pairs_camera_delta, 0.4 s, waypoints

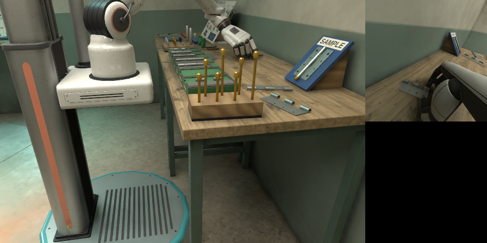R 343 -335 1373, 39 74 55, 49 34 -80, 20, tips 25 37 155, 24 95 156, 10 62 93, -14 58 82, -30 58 75. Base. Camera 1118, -2 -90 -43

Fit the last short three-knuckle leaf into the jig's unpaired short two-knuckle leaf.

position x=-35 y=+21 z=-43 rotation rx=-0.4 ry=+0.1 rz=+0.2 grip=-15 thumb thumb_x=+0 thumb_y=+6 thumb_z=-2 index index_x=+1 index_y=-5 index_z=-2 middle middle_x=+0 middle_y=+2 middle_z=-2 ring ring_x=-1 ring_y=+2 ring_z=-2 little little_x=+0 little_y=+0 little_z=-1 | base forward=+0 left=+0 turn_left=+0.0
